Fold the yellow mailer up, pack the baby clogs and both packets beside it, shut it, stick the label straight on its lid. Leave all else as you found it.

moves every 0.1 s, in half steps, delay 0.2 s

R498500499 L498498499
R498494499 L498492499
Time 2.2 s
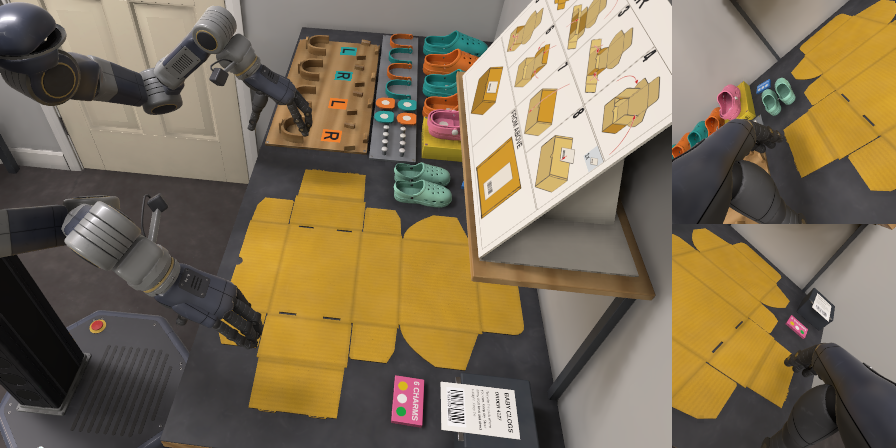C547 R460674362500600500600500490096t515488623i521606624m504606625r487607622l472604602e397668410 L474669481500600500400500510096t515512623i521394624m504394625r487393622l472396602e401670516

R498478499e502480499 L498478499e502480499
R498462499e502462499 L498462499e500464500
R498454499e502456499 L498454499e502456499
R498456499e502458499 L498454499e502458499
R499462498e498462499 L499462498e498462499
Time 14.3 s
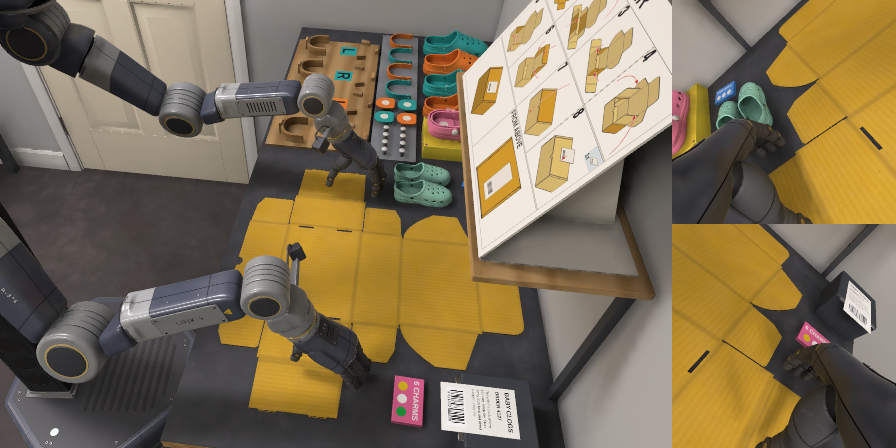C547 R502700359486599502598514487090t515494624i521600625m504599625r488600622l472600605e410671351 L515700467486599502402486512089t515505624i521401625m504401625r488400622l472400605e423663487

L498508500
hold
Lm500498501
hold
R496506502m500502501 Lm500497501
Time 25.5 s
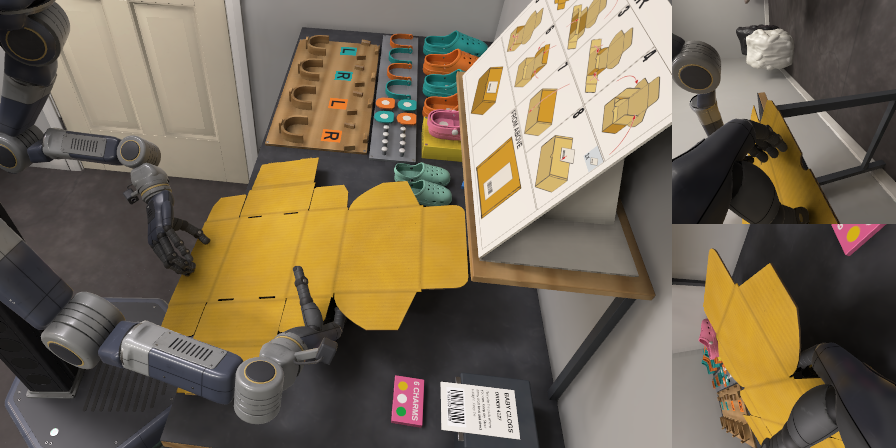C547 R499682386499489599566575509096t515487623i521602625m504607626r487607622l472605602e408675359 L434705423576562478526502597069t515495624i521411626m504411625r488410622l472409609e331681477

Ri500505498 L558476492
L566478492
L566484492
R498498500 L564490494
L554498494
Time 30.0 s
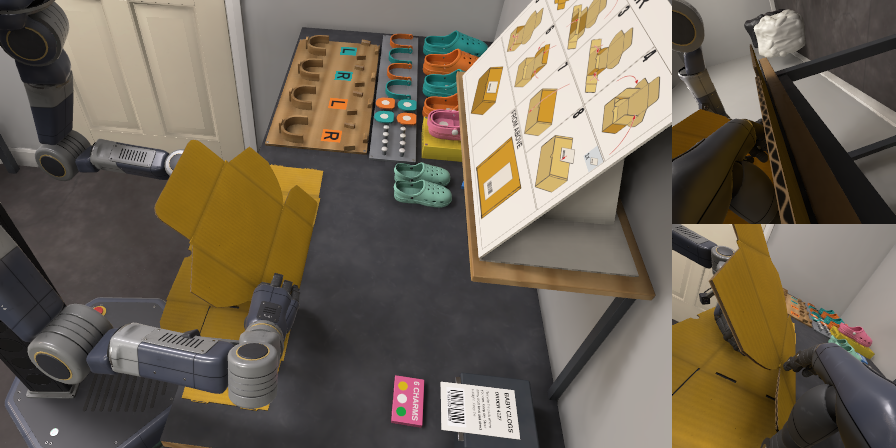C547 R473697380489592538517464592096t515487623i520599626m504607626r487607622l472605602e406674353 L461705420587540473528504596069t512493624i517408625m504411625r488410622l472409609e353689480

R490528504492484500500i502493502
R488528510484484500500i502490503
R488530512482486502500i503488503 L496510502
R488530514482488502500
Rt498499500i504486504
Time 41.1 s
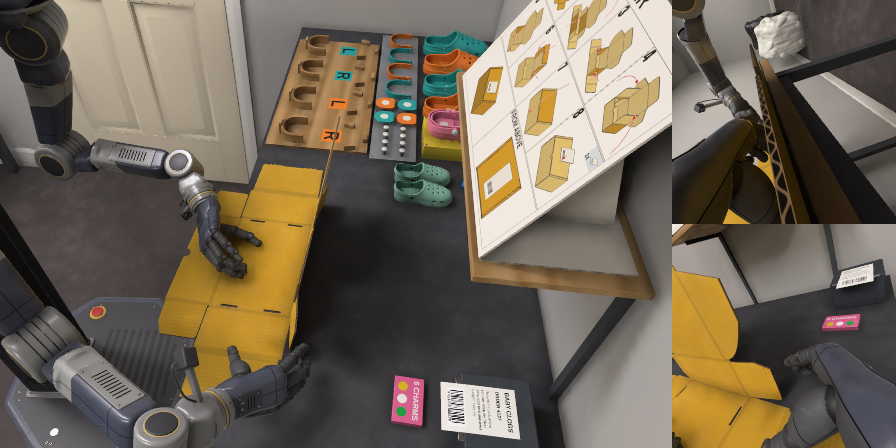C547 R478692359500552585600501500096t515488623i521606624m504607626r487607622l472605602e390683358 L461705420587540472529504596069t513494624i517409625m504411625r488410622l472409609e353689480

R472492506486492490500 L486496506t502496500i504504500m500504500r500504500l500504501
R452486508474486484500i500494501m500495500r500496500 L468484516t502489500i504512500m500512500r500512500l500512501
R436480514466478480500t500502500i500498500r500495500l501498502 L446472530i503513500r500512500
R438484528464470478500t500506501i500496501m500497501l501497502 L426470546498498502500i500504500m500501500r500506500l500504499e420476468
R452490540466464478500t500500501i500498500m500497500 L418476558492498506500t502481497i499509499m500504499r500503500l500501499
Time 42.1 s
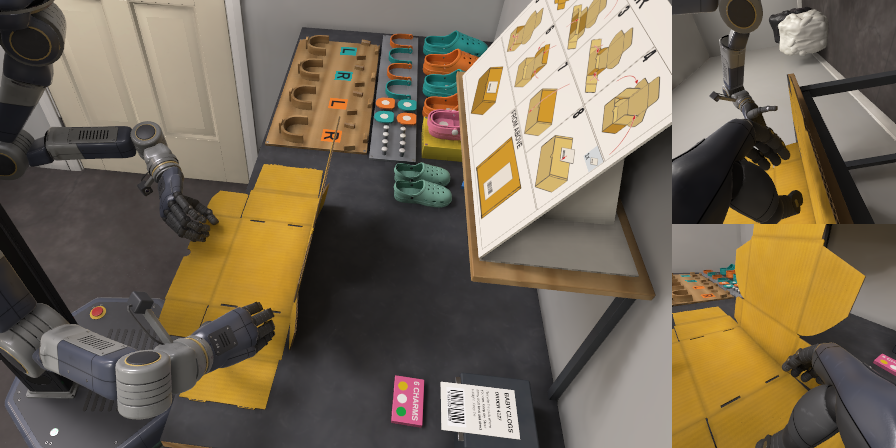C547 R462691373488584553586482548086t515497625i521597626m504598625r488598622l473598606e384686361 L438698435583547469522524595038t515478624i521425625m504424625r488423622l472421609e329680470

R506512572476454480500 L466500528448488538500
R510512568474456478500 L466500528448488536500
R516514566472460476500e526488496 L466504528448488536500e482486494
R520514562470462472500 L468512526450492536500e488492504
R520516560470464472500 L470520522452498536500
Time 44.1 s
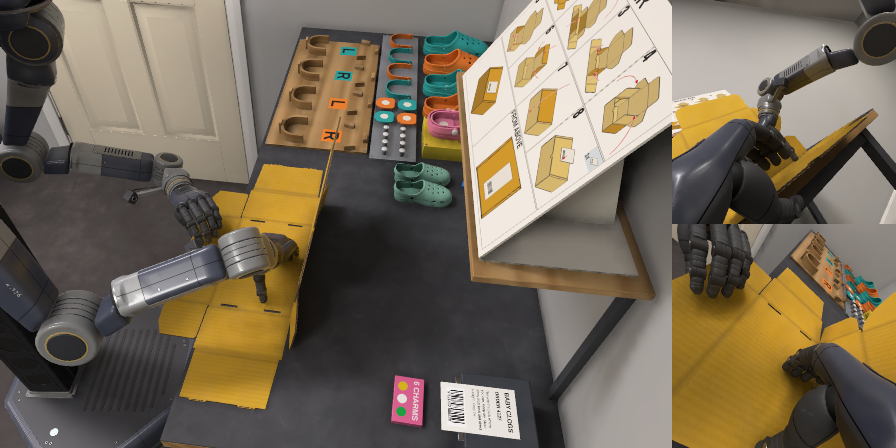C547 R474704408506600500517500599087t516495624i521598626m504596625r488598622l473598606e402679362 L435706431545553428472585545044t515483624i521423625m504423625r488423622l472421609e335683471

Rt498502500 L506500500
Ri500499500m498502502
Rt498503501m498503502
L502502500
Rt498504501i501499501
Rm497504503 L502498500
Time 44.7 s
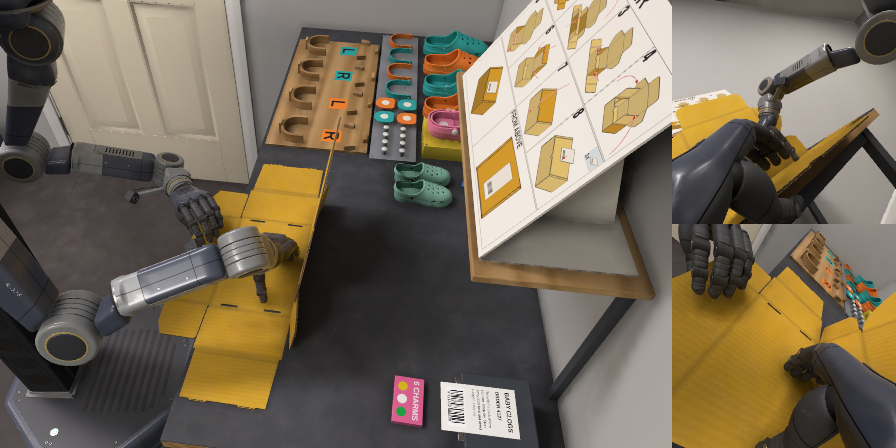C547 R474704408506600499517500598088t516495624i519598625m505596624r488598622l473598606e402679363 L436706431545553428472585545044t515483624i521423625m504423625r488423622l472421609e336683472

Ri502499501 L502492500
Ri502498500 L504484500t501498500r500503500l500502500
Ri501499500 L506472502502500502500t501492499i500503500m500502500r500506500l500506500
Rm496505502 L510460506506500504500t501486498i500506499m500504499
L514452510510502506500t501482497i500508499m500505499
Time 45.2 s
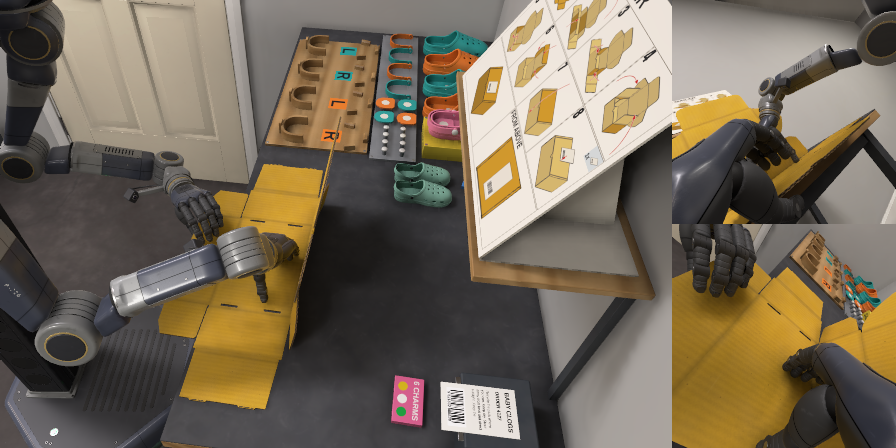C547 R474704408506600500517499598086t515496625i521597626m505596625r488598622l473598606e402679362 L436704431545553429472585545044t515483624i521423625m504423625r488423622l472421609e336683472

L520448512512502508500t501482496i500508499m500504499
L530446512514500508500t501478493i500509498m500505499
L538450510512498508500t501487496i500503500m500501500
R498524498494502506500m500504501 L544458506512494508500t500489497i500504500m500505500r500506500l500506500
L552468504512492508500t499495499r500507500l500507500
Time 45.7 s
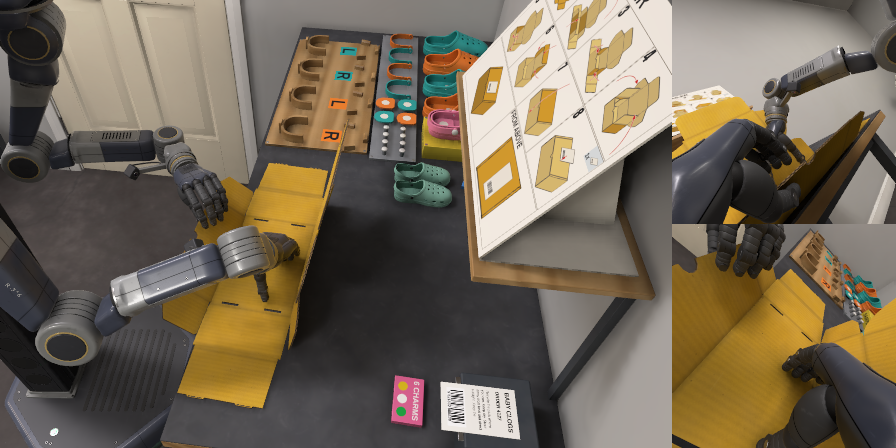C547 R474703408507600499518499598084t515498625i521597626m502598626r488598622l473598606e402679362 L440692433541562434467578553021t517468622i521434623m504430624r488429622l472427609e339685474

Rt499499499 L558476504510490506500t499491498i500505499m500505499
Rm501503501 L558488502510488506500
R496524500t499498499 L558500502510484508500
Rm502503501 L558512502510484510500i500502500m500503500
Rt499498500m502502501 L554522500512484510500t497496499i500503500m500504500
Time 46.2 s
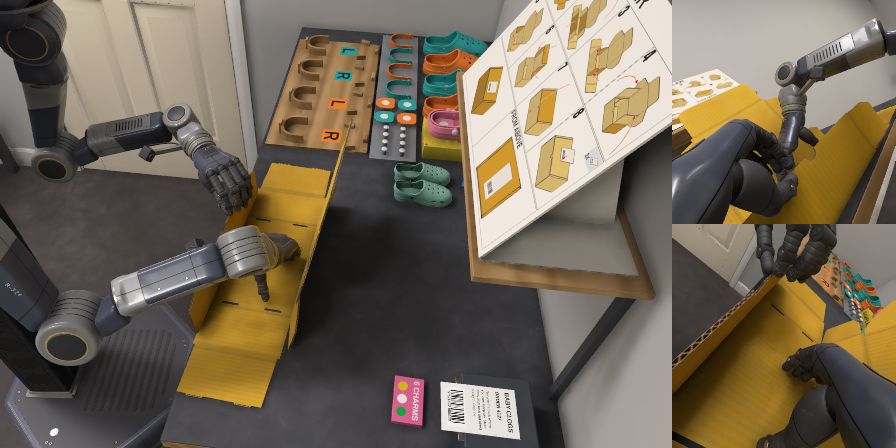C547 R474704408506600499519500598085t515498624i521597626m502598625r488598622l473598606e402679363 L454685435541572444458570558006t519459621i521440623m504435623r488435622l472433609e352689478

L546526498512484510500t497499500i500501500m500503500r500502500l500502500
Rt499498500m502502501 L534528498510486508500t495517505i500494502m500498502r500499500l501500500
Ri499501500m502502501 L524526498508490506500t494521506r500499500
Rt500498500 L516524498506494506500t494522506l500499500
L510524498506496504500t494520505
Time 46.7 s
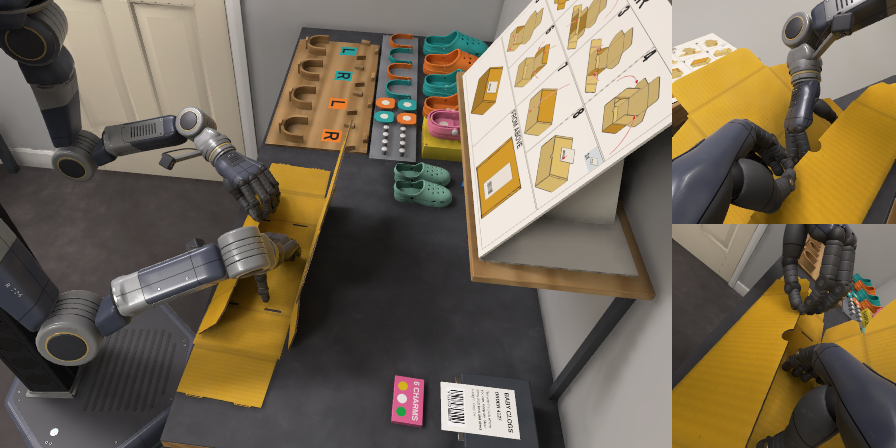C547 R475704408506600499519499598086t514497624i521597626m503598625r488598622l473598606e402679363 L467690435541580457444560557002t519456620i521440623m504438624r488436622l472434609e361690480

Rm503501502 L508526500t493522504
L506526500t493524504
Rt501503501i500499500m502499501 L506526502502500504500t492525504
Rt501508501i500497500m501498500 Lt491527504
Rt501511501i500495501m501497500 Lt491529504
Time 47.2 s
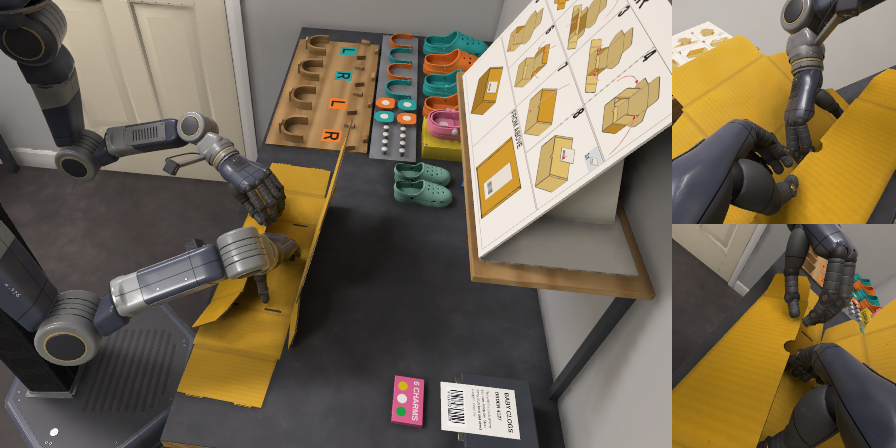C547 R475704408507600499519499598088t514495624i521598626m503599625r488598622l473598606e402679363 L469691434542582461441557557010t518461622i521436625m504436625r488435622l472433609e363690481

Rt501511501 Lt490531503
Rt501509501m501496501 Lt490533503
Rt501506501i501496501 Lt490534503
Rt501504501m501497501 L504526504t490536502
Rt501502500i501498500 Lt489537502
Lt489538501
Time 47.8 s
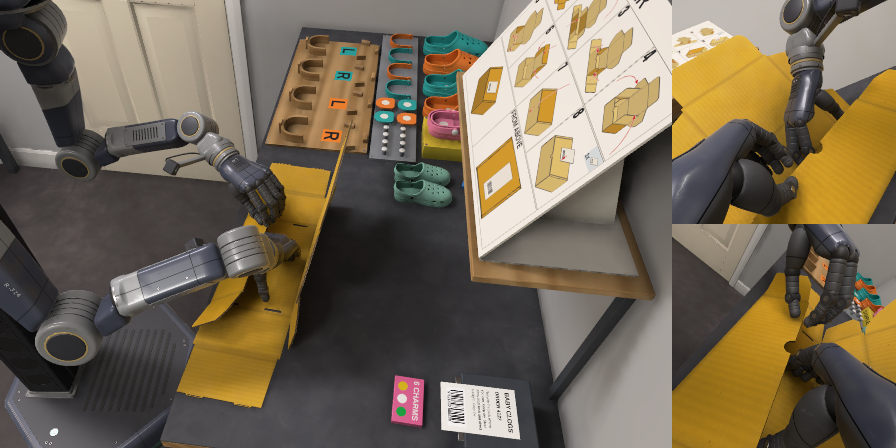C547 R474704408506600499519500598085t514499625i520598626m503599625r488598622l473598606e402679363 L469691434541582461441557557012t517463623i521436625m504436625r488435622l472433609e363690481

Lt489538501
Rt501501501m501498501 Lt490538501
hold
Rt501500500 Lt491525499
Lt492520499
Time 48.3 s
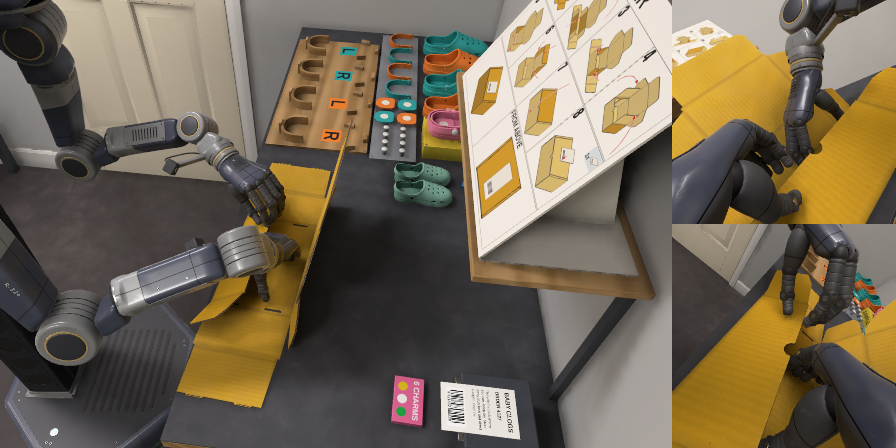C547 R474704408506600499519500598085t514498625i520598625m503598625r488598622l473598606e402679363 L469691434541583461440556557028t514479625i521436625m504436625r488435622l472433609e363690481

Rt501502500 Lt492515499
Rt501501500 Lt493511499
Lt494507499
Rt501500500 Lt495503500
Lt496499500
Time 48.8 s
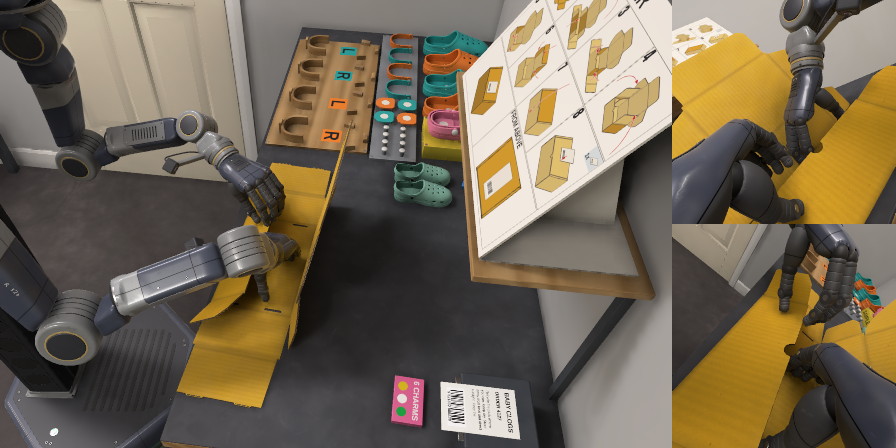C547 R474704408506600499519500598085t514498624i520598625m503598625r488598622l473598606e402679363 L468691435540583462439555557035t512487626i521436625m504436625r488435622l472433609e363690481

Ri501499500 Lt497495500
Lt497493499
Lt498490499
Lt498488499
Lt499486499
Rm502500501 Lt499485498
Lt501485498
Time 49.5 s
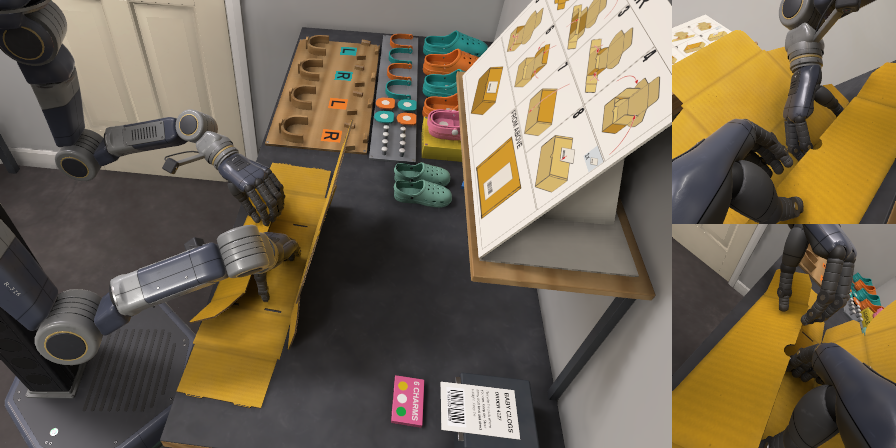C547 R475704408507600499519500598085t514497624i520597625m502597625r488598622l473598606e402679363 L468692436540584463439554557032t512483625i521436625m504436625r488435622l472433609e363690481

Lt502486498
Lt503486498
Lt503487498
hold
Lt502492498
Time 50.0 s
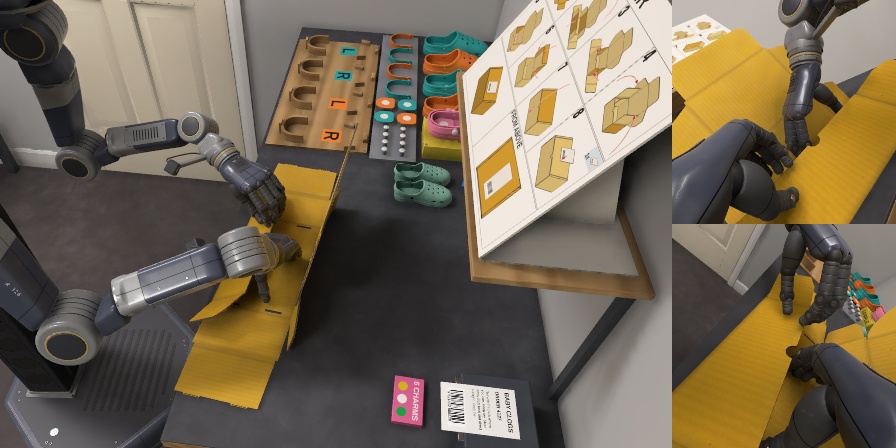C547 R475704408507600499520500598086t514496624i519597625m502597625r488598622l473598606e402679363 L469693435540584463439555557021t512472625i521436625m504436625r488435622l472433609e363690481

Lt502495499
Lt501498499
L502506494t500501500
L500502496496504498500t500503501
L498496500496508496500t499505501
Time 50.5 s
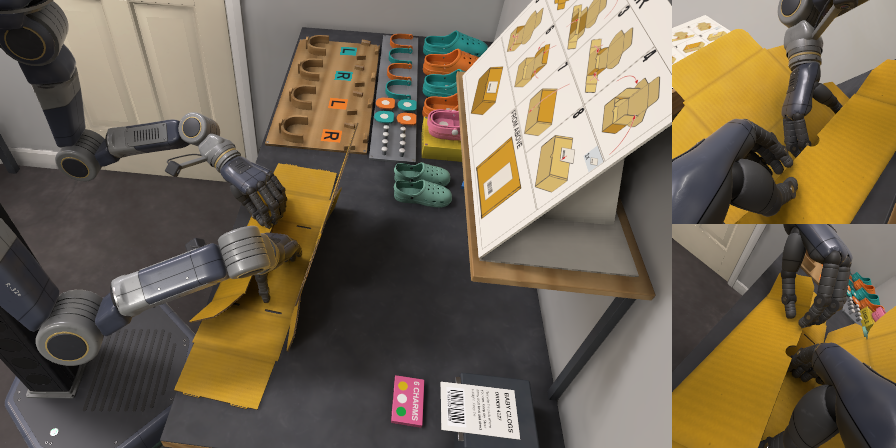C547 R475704408507600499520500598086t514496624i520597625m502597625r488598622l473598606e402679363 L469693435540583462440555557012t516463623i521436625m504436625r488435622l472433609e363690481

L496488504494510496500t499505502
L494482504494512496500t498506502
L496484504496510496500t498506501
L500494504t498505501
L506508500502500502500t497504500
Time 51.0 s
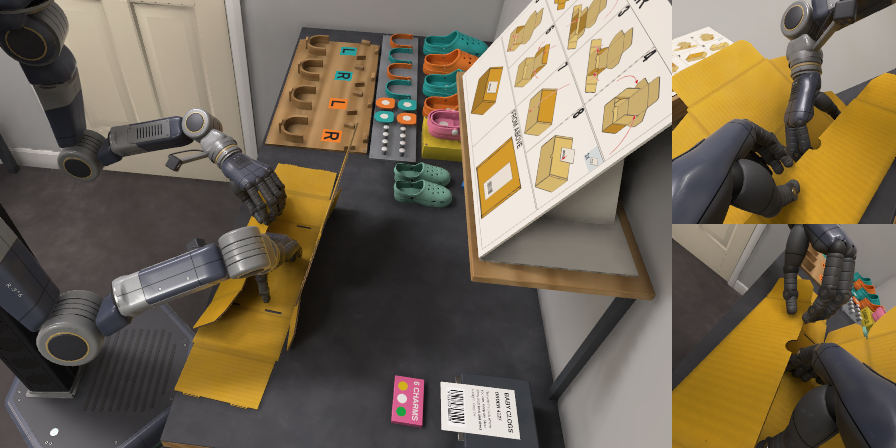C547 R475704408506600499519500598086t514496624i520597625m503597625r488598622l473598606e402679363 L469690435540581457445559559016t517467624i521436625m504436625r488435622l472433609e364690481

L512516498504496504500
L512522496504496504500
L510522496504496504500
L510522498t497504501
L508520498502498502500
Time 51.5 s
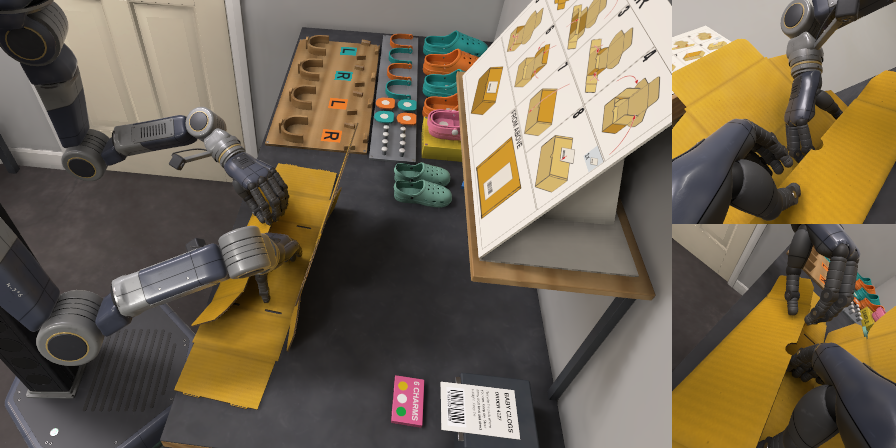C547 R475704408506600499520500598086t514496624i520597625m503597625r488598622l473598606e402679363 L470691435539582458444557560019t516470624i521436625m504436625r488435622l472433609e366690481

Lt496505502
Lt495506502
Lt494507502
hold
Lt494508501
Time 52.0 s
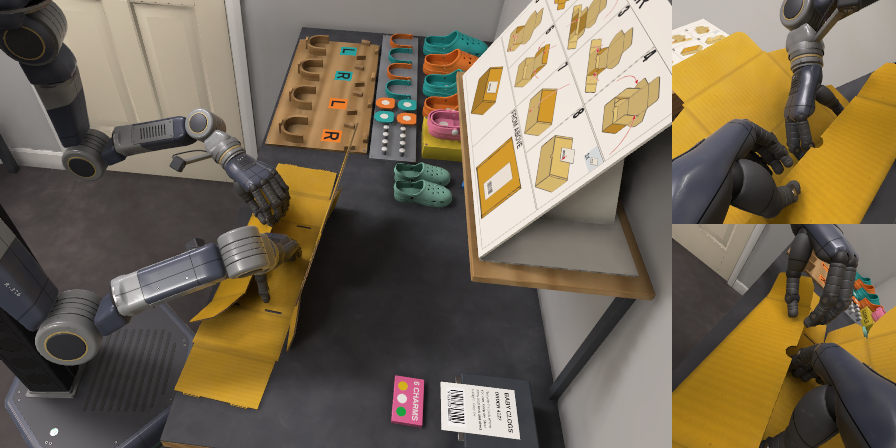C547 R475704408507600499520500598086t514496624i519597625m502597625r488598622l473598606e402679363 L470692436539583460442556560017t517468624i521436625m504436625r488435622l472433609e366690481

L508518496t494509501
Lt493509501
Lt493509502
Lt493509502
hold
Lt493510501
L510520496500502500500
L512520496500504500500t492510501
L514522496500504500500
L516524498500504500500
L518524498
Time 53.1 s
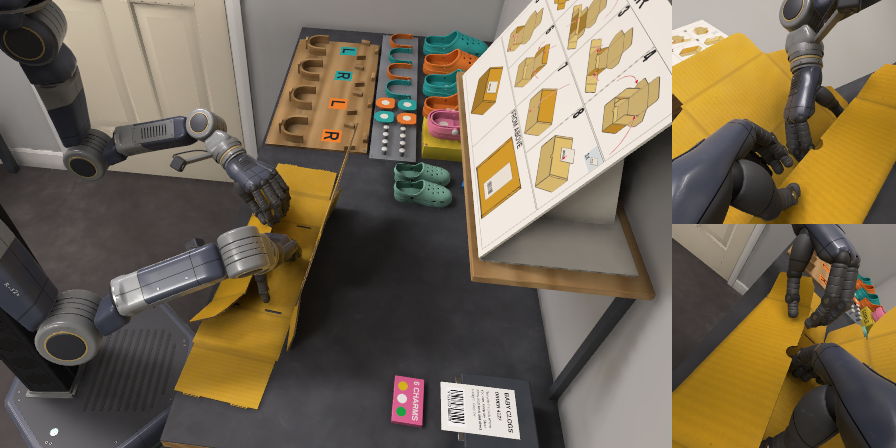C547 R475704408507600499520500598086t513496624i519597625m502597625r488598622l473598606e402679363 L471692435538583460443556560019t516470624i521436625m504436625r488435622l472433609e367690481

L518526496500502500500
Lt491507501
Lt490507501
hold
hold
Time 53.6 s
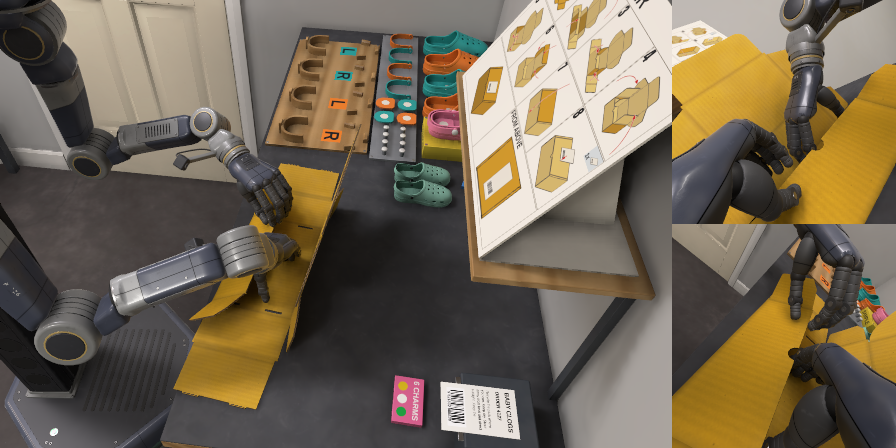C547 R474704408507600499519500598086t513497624i520598625m502598625r488598622l473598606e402679363 L472692435537583459444555561020t516471624i521436625m504436625r488435622l472433609e369690482

Lt490506501
hold
Lt489506501
hold
Lt489506501
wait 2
L512524498500502500500t491508501
L514526498500504500500
Lt492508500
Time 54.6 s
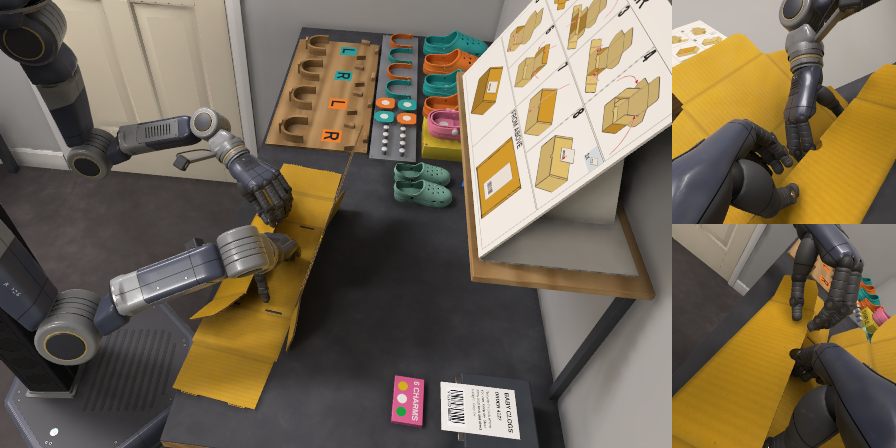C547 R475704408507600499519500598087t513497624i520598625m502598624r488598622l473598606e402679363 L472692435537583459444555561018t514469624i521436625m504436625r488435622l472433609e369690482

L514528498t492509500
L514528498
L514526498
L514526498498502500500t492510502
hold
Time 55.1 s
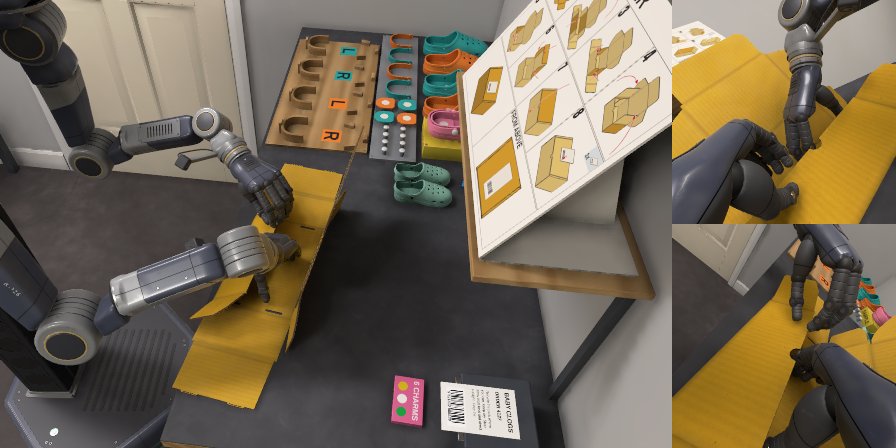C547 R475704408507600499520500598087t513497624i519598625m502598624r488598622l473598606e402679363 L472692435537583459445555562018t515469623i521436625m504436625r488435622l472433609e370690482

hold
hold
Lt491511501
hold
hold
hold
Lt491511502
hold
hold
hold
hold
Lt491512501
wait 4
Lt490512502
hold
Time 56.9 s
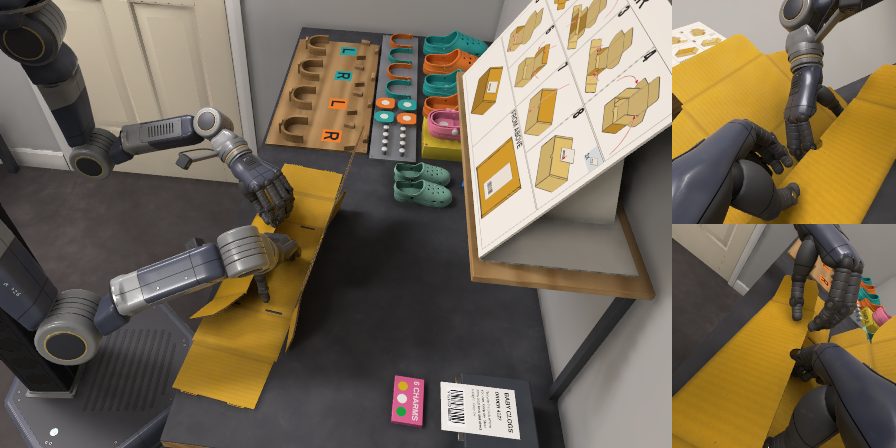C547 R475704408507600499520500598087t513497624i519598625m502599624r488598622l473598606e402679363 L472692435537583458445556562018t515469624i521436625m504436625r488435622l472433609e371690482

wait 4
Lt490513501
hold
hold
hold
L512524496500502498500t490515501i500498501m500497500r500498500l500498500
L510518498500504498500t490516501
L506508500498506498500m500498500
L502498502494508496500t491519500i500496500m500496500r500496500l500496500
L494488506492510494500t491519500
L484480508492512494500t494516499l500497500
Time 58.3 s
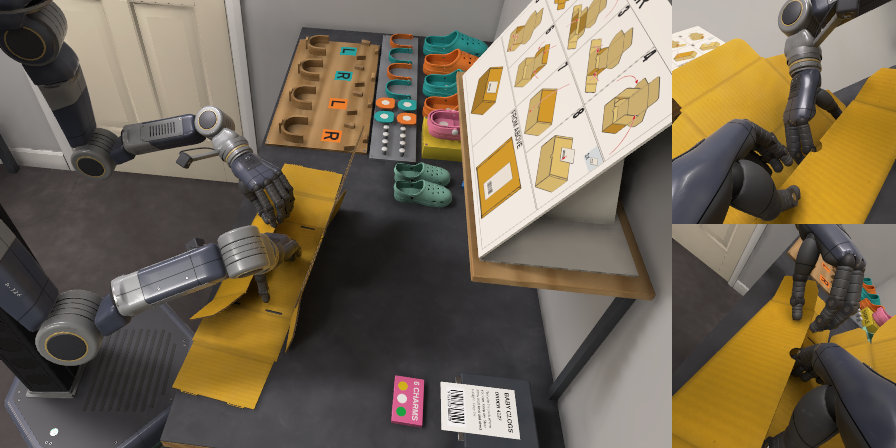C547 R475704408506600499519500598087t514497624i520598625m503599624r488598622l473598606e402679363 L472691434536582456448557563025t514474625i521434626m504433625r488433622l472432609e371690482

R492522498 L470476508490516492500t497512499i500496500m500496500r500496500l500495500
L460476510490518492500t501507499i500495500m500495500r500495500l500495500
L454482510492518494500t503504500i500495500m500495500r500495500l500495500
L454486508496518498500t504500500
L460492506500518500500t504496500
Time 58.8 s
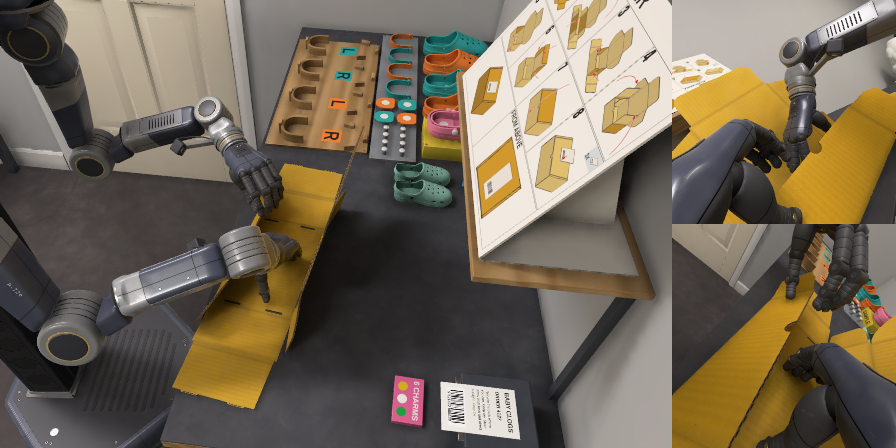C547 R475704408506600499519500598087t514496624i520598625m503598624r488598622l473598606e402679363 L465685436535576445459565565052t508494624i521427626m504426625r488426622l472424609e369690481

L468498504504516502500t504490501
L478502502504512504500t503490501
L488502500504508504500t502492500
L494502500
L498500500
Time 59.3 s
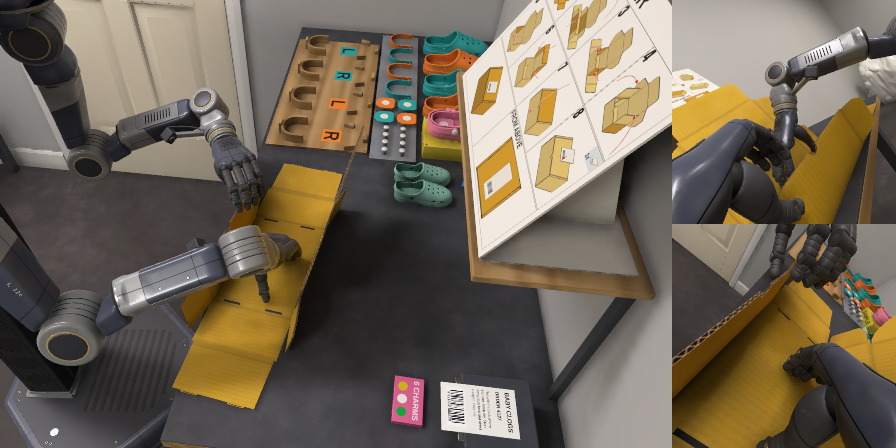C547 R475704408506600499519500598087t514496624i520598625m503598624r488598622l473598606e402679363 L456684438526577442468563570045t514485625i521425626m504424625r488424622l472422609e368690481

hold
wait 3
L498500498
hold
L498502498
hold
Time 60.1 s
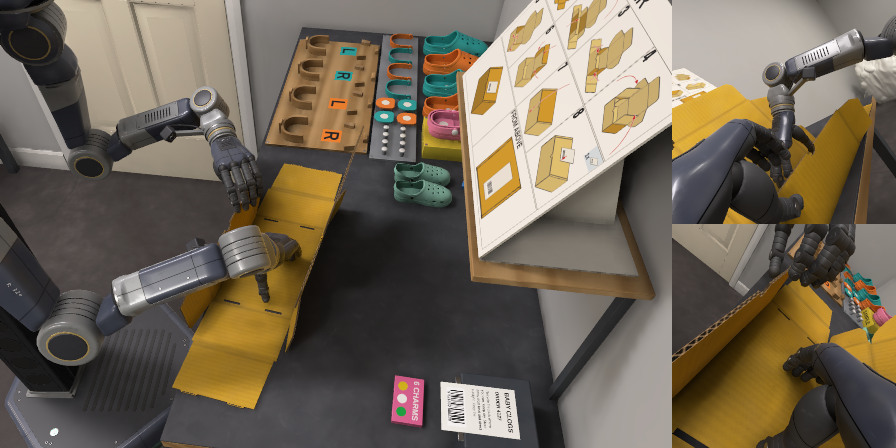C547 R475704408506600499519500598087t514496624i520598625m503598624r488598622l473598606e402679363 L456684437525578442468563571042t514482624i521425626m504424625r488424622l472422609e368690481

hold
R492518498 L500496502502500500500i500502500r500501500l501501500
R492512500t501500501i501500501m501500501r500501500l500501500 L500490504504502500500t501495499i500504499m500501499
R484504506496502506500t501498500i501502501m501501501r500502500l500502499 L502482506506502502500t501499500i500501500m500501500
R474496516498504510500t501496500i501503500m501502501r500503500l499503499 L504476510510504504500i500499500
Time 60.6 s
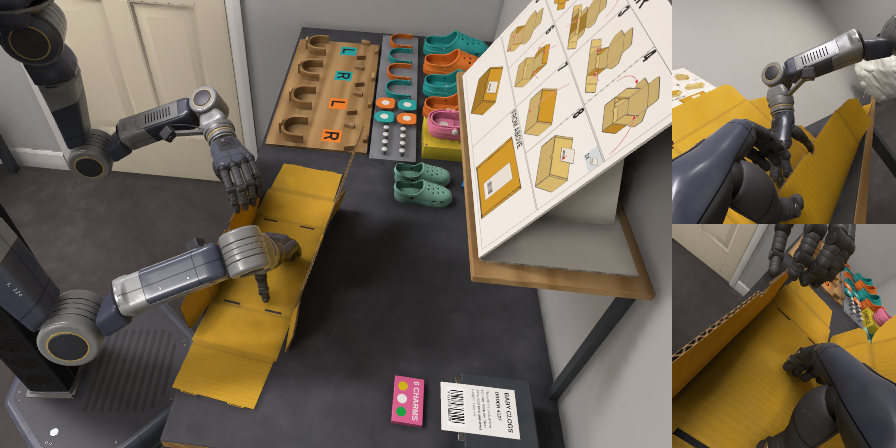C547 R475704408506600499519500598087t514497624i520598625m503598624r488598622l473598606e402679363 L456684438525578443468562572042t514482624i521426626m504424625r488424622l472423609e368690481

R460494530500508512500m501503501 L502474512512504506500
R450494542504512514500t500498500i500501500 L502472514512502506500t500505500i500495500m500496500r500496500l500496500
R446496544506512516500r500501500 L504472520510500508500t500511500i500489500m500489500r500489500l500489500
R446498540506510514500 L508474532506496512500m500490500
R452500528504506510500 L518478560500482522500
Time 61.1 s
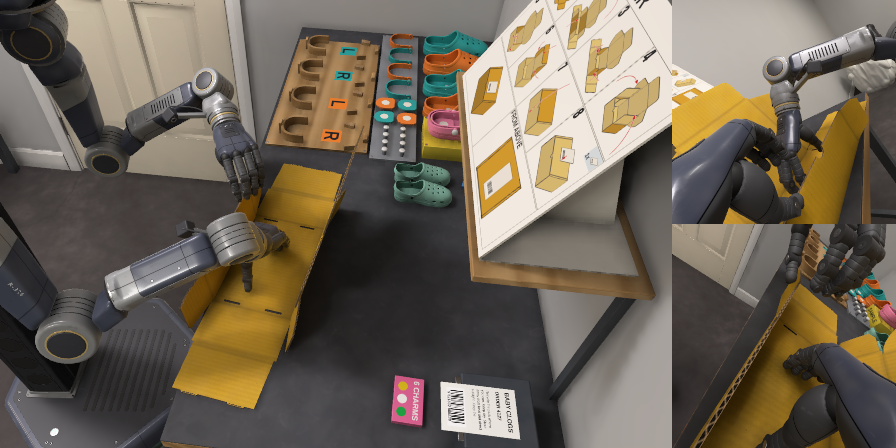C547 R466703415496600501526500597094t515492624i521601625m504601626r488601622l472601604e399681365 L457677441520585450468553578045t515483624i521423626m504423625r488423622l473421609e376689483

R456502516502500506500 L528486584494472530500
R460500508500496502500 L542502594486466536500
R462500502500494500500 L556520596480464536500
R462500500500492500500t500503501i500498501 L568538588474466536500
R462500500500492500500t500507502i500496501m500499500 L580552576470470536500
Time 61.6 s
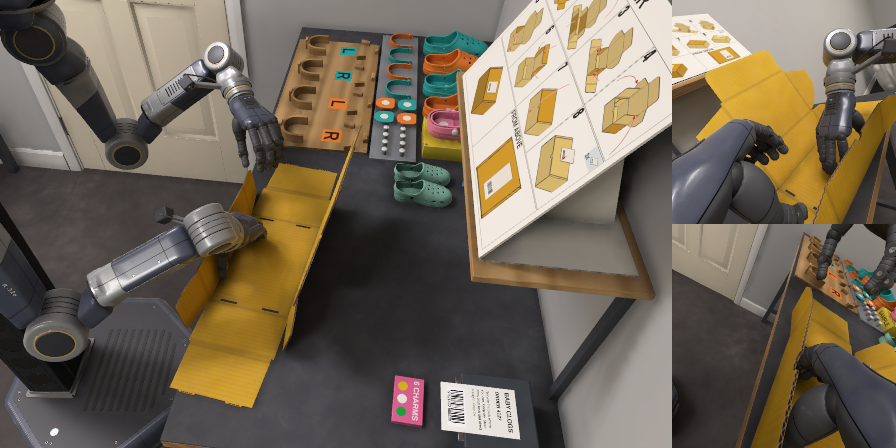C547 R453703421490599503528500596094t515493624i521601626m504601626r488601622l472601604e391685367 L465675460508585448439545565061t515491624i521415626m504415625r488414622l473412609e385687488

R464500500500492500500t500508502i500495501m500498500 L590560554472472536500
R464500500500494502500t500508502 L596562528476472536500
R464500500500494502500 L598560494484476534500
R466500500500494500500t501502500 L598558470490480530500
R476500498t501499500 L584550460494484522500
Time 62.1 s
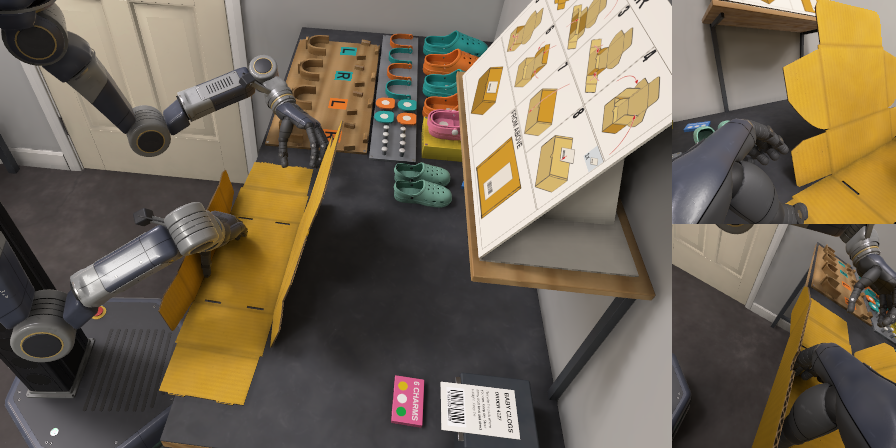C547 R444703421489599503521500598082t514501626i521596627m504600626r488601622l472601604e385687368 L488689475498570429411531534061t515491624i521415626m504415625r488414622l473412609e397682493

R490500496500496500500t501502500i500498500m500499500r500497500l501497501 L566540460496488514500
R510500490498496496500t501513501i500493501m500496500 L540524472500492508500
R530498484498498492500t501524500i500488501m500493500 L518510486
R550498474498500490500m500494500 L504502494502498500500
R558498468496500488500t499480497i500509498m500502500
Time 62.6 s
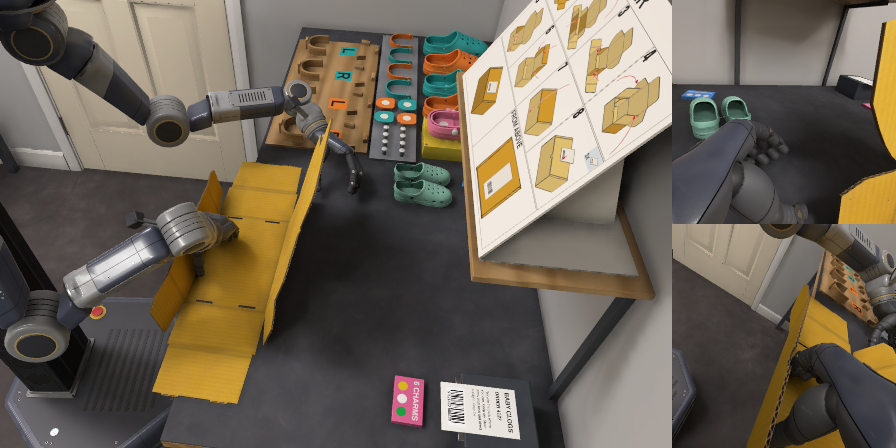C547 R442703420492600501517500599070t516510627i521592627m504597626r488599622l472598605e382688368 L506699467494566425404517523061t515491624i521415626m504415625r488414622l473412609e410674492

R538498478t499474498i500512498
R512498492t499478497
Rt500493498
hold
hold
